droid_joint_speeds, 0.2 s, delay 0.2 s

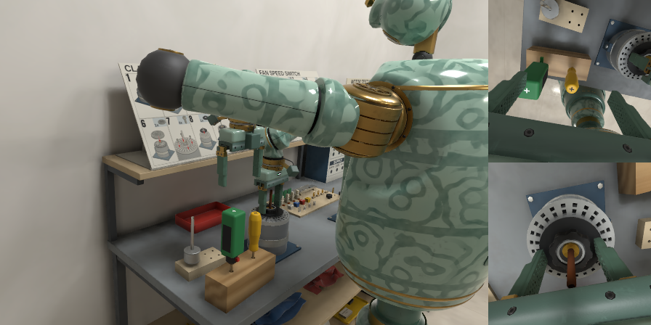R joints 90 11 -106 96 109 -87 109, 403 0 142, -1 0 -100, -5 100 0, 64. L joints 108 48 -101 127 128 -101 109, 363 180 283, -1 0 -100, 0 -100 0, 110. Torso joints 392. Base. Camera -194 779 548, 65 -71 -27, -73 -68 5

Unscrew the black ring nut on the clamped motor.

[0.01, -0.01, -0.03, 0.00, -0.01, 0.03, 1.02, 0.41, 0.00, 0.00, 0.00, 0.00, 0.00, 0.00, 0.00, 0.00, 0.001, 0.000, 0.000, 0.00]
